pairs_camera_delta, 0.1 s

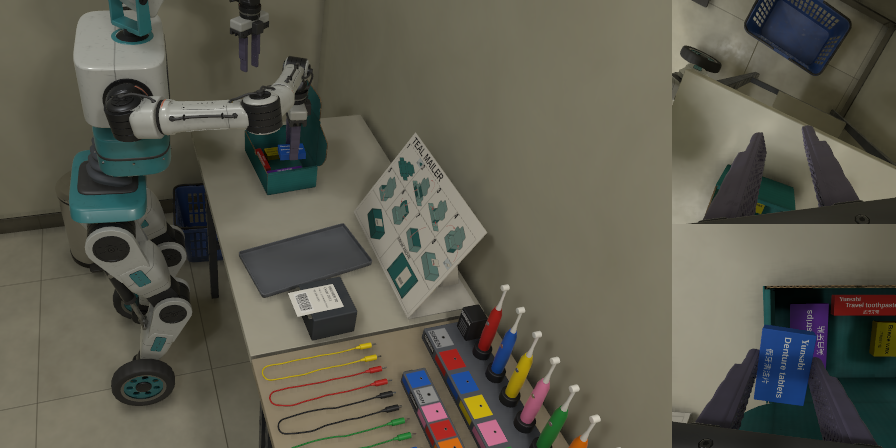R -129 -217 1859, -9 75 65, -23 -65 72, 51. L -281 -516 2069, -9 75 65, 61 -48 63, 39. Base. Camera 1997, 9 -75 -65

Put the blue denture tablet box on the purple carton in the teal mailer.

R: position x=-8 y=-10 z=+23 rotation rx=+1.0 ry=-4.7 rz=-4.4 grip=-2 | L: position x=+0 y=+0 z=+0 | base forward=+0 left=+0 turn_left=+0.0
